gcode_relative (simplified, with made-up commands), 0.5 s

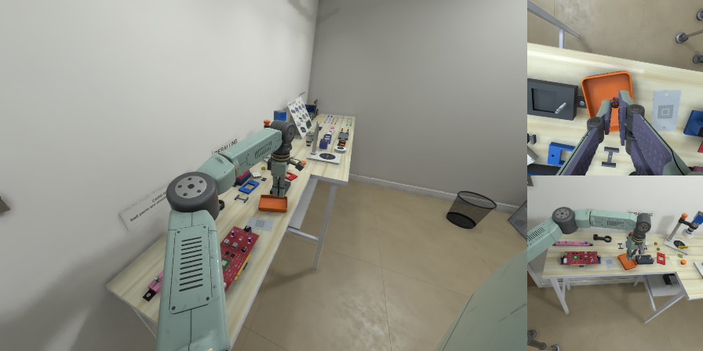R 698 -422 85, 0 0 -100, -66 75 0, 9. Base. Camera 232 -50 521, 72 -46 -52, -54 -84 0

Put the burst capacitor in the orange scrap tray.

G91 G1 X0.0 Y0.0 Z0.0 A0.0 B0.0 C0.0 S0.4
M100 (base) 0.9 -3.7 0.0
